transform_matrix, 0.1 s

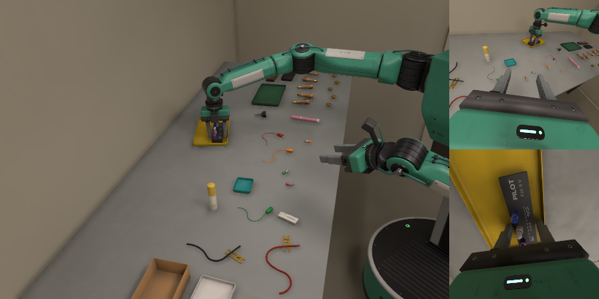R 631 -713 20, -1 1 -100, -80 60 1, 53. L 621 -119 230, 14 -92 -37, -99 -15 0, 56. Camera 1309 458 832, -43 -71 -55, -83 55 -7
right matrix: -0.598 -0.801 -0.008 0.631 -0.801 0.598 0.007 -0.713 -0.001 0.011 -1.000 0.020; gripper: 0.053
left matrix: 0.052 -0.989 0.137 0.621 -0.366 -0.146 -0.919 -0.119 0.929 -0.002 -0.370 0.230; gripper: 0.056

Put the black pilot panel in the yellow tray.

right matrix: -0.598 -0.801 -0.008 0.631 -0.801 0.598 0.006 -0.712 0.000 0.010 -1.000 0.020; gripper: 0.058
left matrix: 0.052 -0.989 0.136 0.621 -0.365 -0.145 -0.920 -0.119 0.930 -0.002 -0.369 0.230
